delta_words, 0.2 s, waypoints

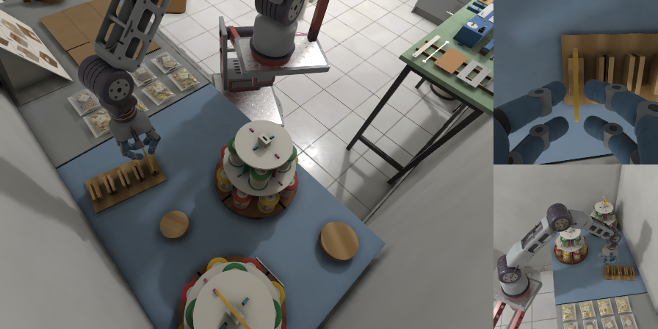R -254 636 403, 0 100 1, -85 0 -53, 14, tips 18 -15 147, 18 15 147, -18 15 147, -18 -15 147. Base. Camera 1543, 6 87 49, 100 -7 0

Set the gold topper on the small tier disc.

R left 1 down 2 tipaway 0 close 1t500500500i500500500m500500500r500500500 B500500500
